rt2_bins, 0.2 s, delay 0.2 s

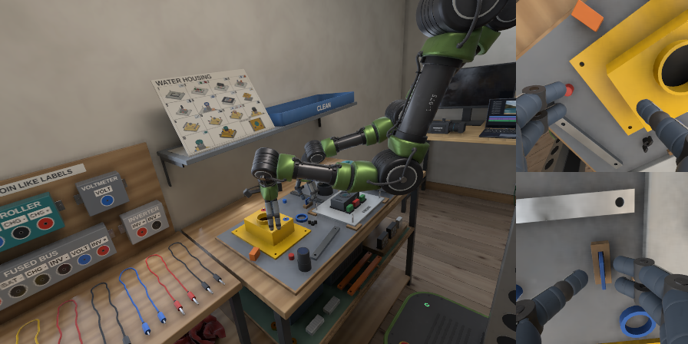R 580 162 57, -4 0 -100, -100 -1 4, 25, tips 0 -22 145, 12 19 147, -12 20 147. L 483 461 138, 0 0 -100, 76 -65 0, 68, tips 0 43 146, 12 -42 147, -12 -42 147. Base. Camera -70 932 586, 74 -58 -35, -66 -74 -16

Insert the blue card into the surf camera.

0 128 128 128 128 128 128 232 128 130 128 128 126 128 128 126 128 128 128 128 128 128 128 117 128 128 128 128 128 128 128 128 128 128 128 128
